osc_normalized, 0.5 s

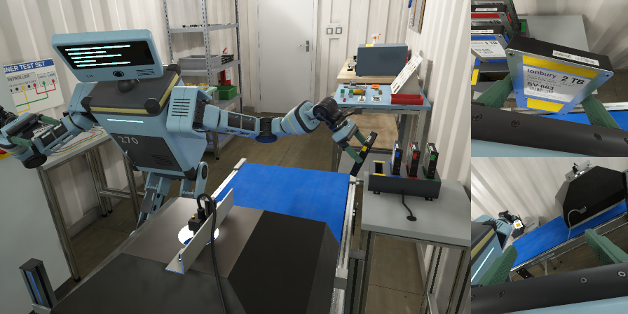R 429 -128 348, 2 99 -12, 96 -6 -28, 110. L -20 880 189, 5 68 -73, 97 -21 -13, 101. Base. Camera 1167 867 667, -85 -35 -39, -36 93 -6

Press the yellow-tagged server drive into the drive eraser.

[0.000, 0.000, 0.000, 0.000, 0.000, 0.000, -1.00, -0.171, 0.094, 0.102, 0.196, -0.204, 0.233, -0.66, 0.000, 0.000, 0.000]
